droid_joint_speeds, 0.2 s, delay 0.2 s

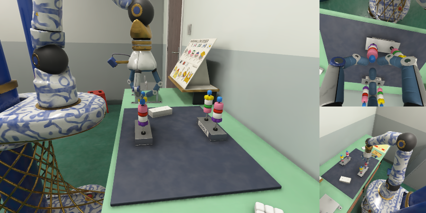R joints 40 9 16 121 -3 50 -91, 386 -150 180, 0 0 -100, 35 94 0, 22, tips 0 -19 133, 17 10 133, -17 9 133. Torso joints 506. Base. Camera 361 -712 353, 14 93 -35, 99 -14 2

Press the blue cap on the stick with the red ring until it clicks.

[0.01, 0.01, -0.01, 0.01, 0.00, -0.01, -0.01, 0.95, 0.000, 0.015, 0.000, -0.012, -0.009, 0.000, 0.016, -0.009, 0.000, 0.000, 0.000, 0.000, 0.00]
